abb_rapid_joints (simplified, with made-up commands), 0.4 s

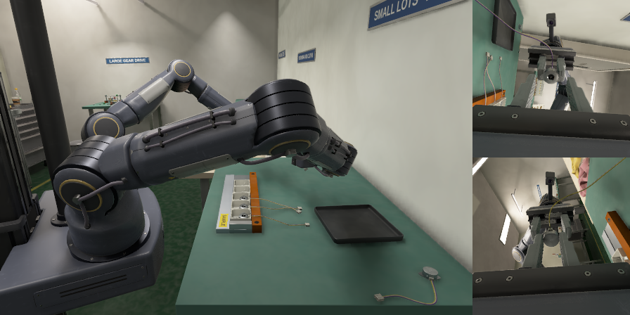R joints 28 62 39 76 40 63 -24, 570 -23 1054, -1 100 -1, -8 -1 -100, 24. L joints 13 56 13 77 63 74 -35, 569 18 1055, 0 -100 0, 7 0 100, 46. Torso joints 538. Base. Camera 106 -736 1259, 37 88 -29, 92 -39 -2
T_ROB_R: MoveAbsJ [27.9,61.8,39.2,76.5,40.2,63.0,-23.6], v10, fine, tool0;
T_ROB_R: g_MoveTo 23.6;
T_ROB_L: MoveAbsJ [13.0,56.0,12.7,77.0,62.8,74.5,-35.3], v10, fine, tool0;
T_ROB_L: g_MoveTo 45.8;
Set_torso [537.9];
Set_base [0.0,0.0,0.0];

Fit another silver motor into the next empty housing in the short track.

T_ROB_R: g_MoveTo 20.4;
T_ROB_L: MoveAbsJ [11.9,56.8,13.3,77.1,63.6,73.0,-35.2], v40, fine, tool0;
Set_base [0.0,0.2,0.0];
